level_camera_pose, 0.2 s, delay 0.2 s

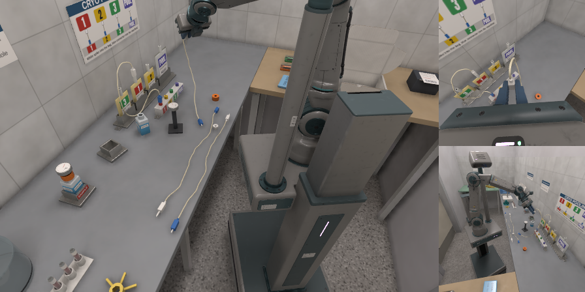R -113 372 997, -35 69 63, 87 -1 50, 13. Base. Camera 711, 2 69 73, 100 -3 0
R472593499465569563587499550013 B500500500

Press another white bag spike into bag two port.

R453606511445567549567501574000
